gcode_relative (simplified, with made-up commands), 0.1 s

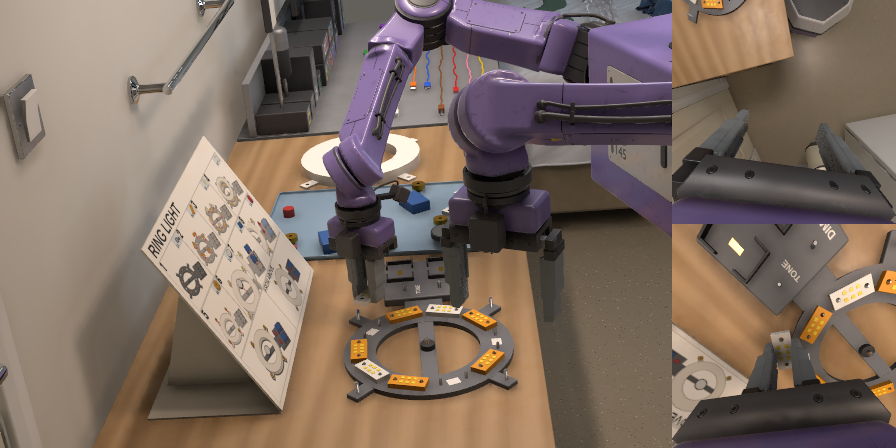R 498 -178 52, -1 0 -100, -62 78 0, 23. L 472 328 281, 0 0 -100, -72 69 0, 94. Base. Camera 855 1316 868, -19 -89 -41, -96 26 -12

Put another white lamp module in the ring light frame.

T1 G91 G1 X2.5 Y9.2 Z-2.8 A0.0 B0.0 C0.0 S16.9
